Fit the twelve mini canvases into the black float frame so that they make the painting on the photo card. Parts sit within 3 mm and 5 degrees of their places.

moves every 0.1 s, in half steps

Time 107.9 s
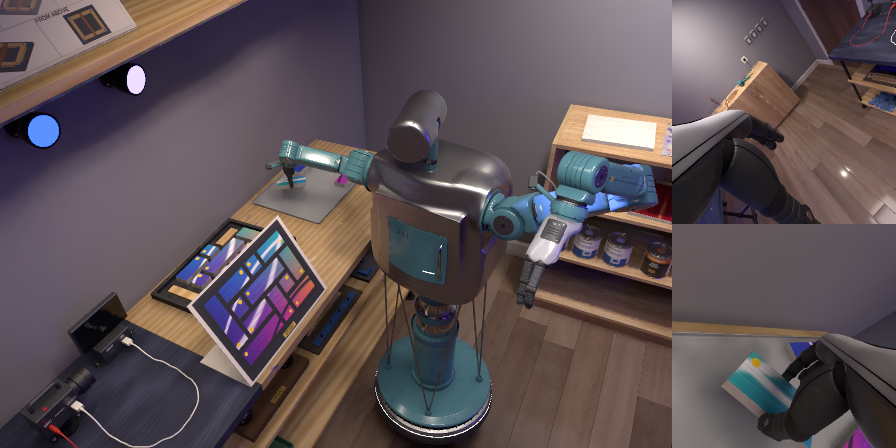C539 R433802695500600501493499600028t515518624i515577626m506544563e506772659 L585693434500600500561500579096t515512623i521394624m504394625e649683488

R508546482499522498500
R503540492
R501526497
R500512500
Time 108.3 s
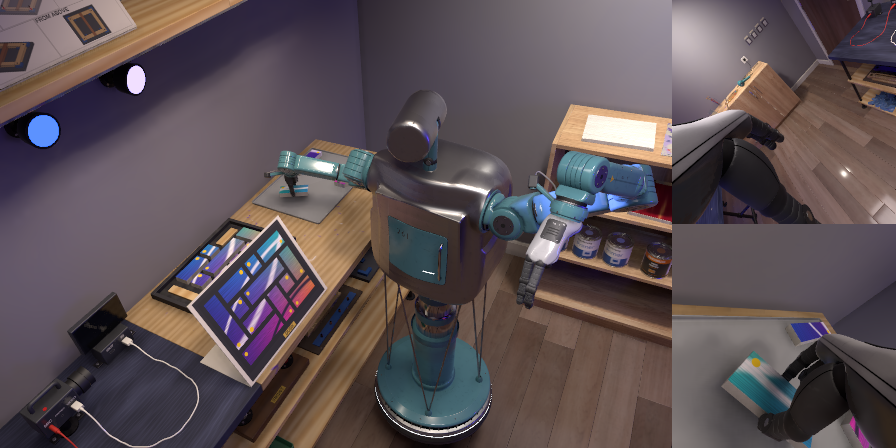C539 R434809693500600500503500600028t515518624i515577626m506544563e505776656 L585693434500600500561500579096t515512623i521394624m504394625e649683488

hold
hold
hold
R500504500
R500508500
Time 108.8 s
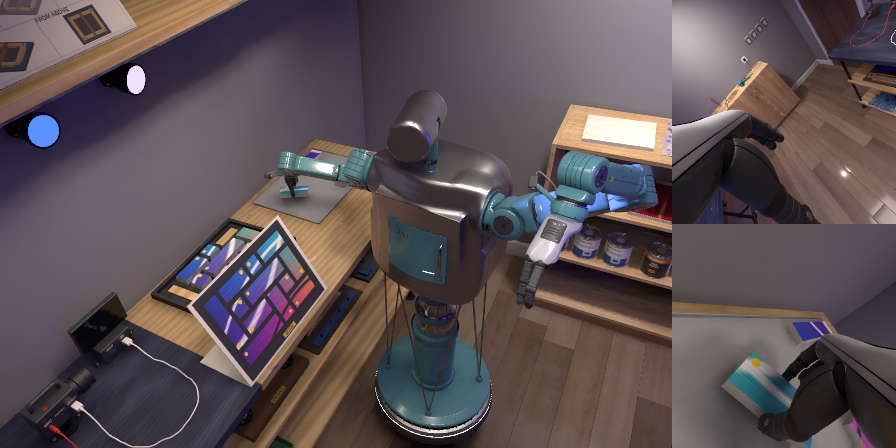C539 R434810693501600500502500600028t515518624i515577626m506544563e505776656 L585693434500600500561500579096t515512623i521394624m504394625e649683488

R500512500499500503500
R498512501
R500512500
R500512500
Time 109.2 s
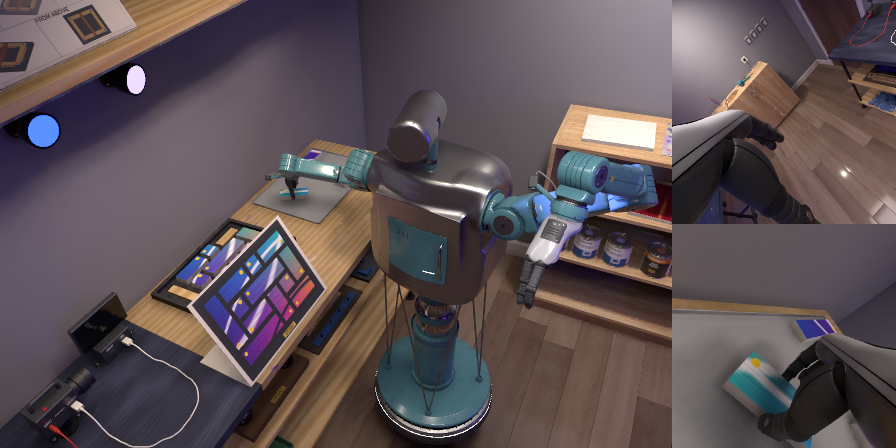C539 R434813693499600500502500600028t515518624i515577626m506544563e505777655 L585693434500600500561500579096t515512623i521394624m504394625e649683488

R500512500
R500510500
hold
R500502500
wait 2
Rt500508499i501491499
Rt500499500i500499500
Ri500501500
Rt500499500i500502500
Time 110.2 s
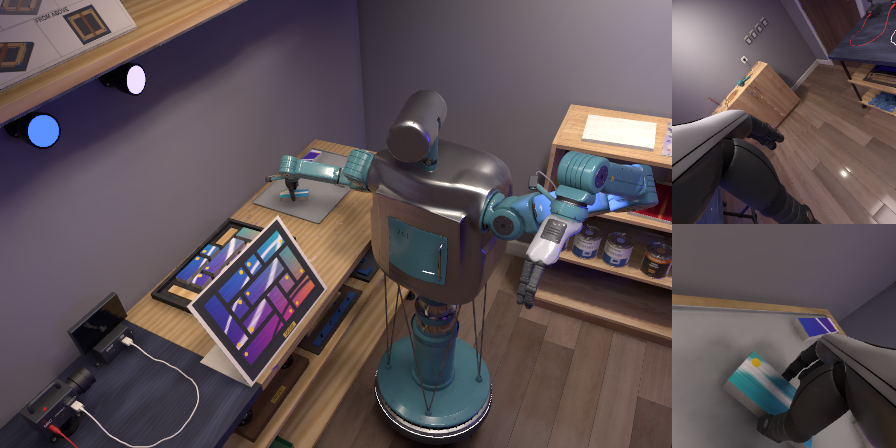C539 R434814693499600500502500600031t515516624i515579626m506544563e505778655 L585693434500600500561500579096t515512623i521394624m504394625e649683488

Rt500498500i500502500
hold
R500490500
R500472500m500499504
R500462500499490498500m500500506
